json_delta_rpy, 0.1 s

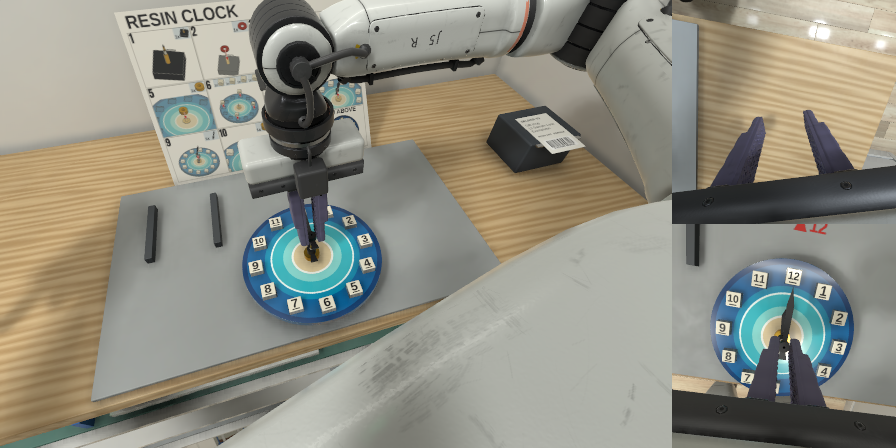R 390 -156 92, 0 0 -100, -23 -97 0, 13. L 505 316 127, 1 0 -100, -5 100 0, 50. Base. Head -32 52. Camera 134 -39 470, 52 -33 -79, -53 -85 0

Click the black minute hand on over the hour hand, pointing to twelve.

{"right": {"position": {"x": 0.6, "y": -0.1, "z": -1.1}, "grip": 0.00}}
